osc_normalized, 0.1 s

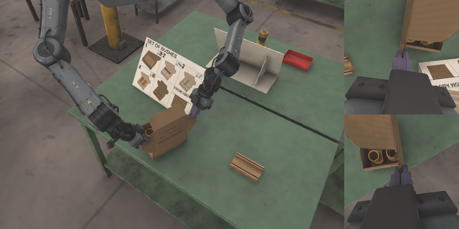R 535 -98 195, -13 48 -87, 97 26 0, 6. L 471 141 197, 10 -38 -92, -97 -25 0, 2. Base. Camera 1116 -181 1093, -59 20 -78, 32 95 1

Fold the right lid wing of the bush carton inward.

[-0.009, 0.000, -0.002, 0.000, 0.000, -0.049, 1.00, -0.007, -0.003, 0.000, -0.001, 0.003, 0.048, 1.00, 0.000, 0.000, 0.000]
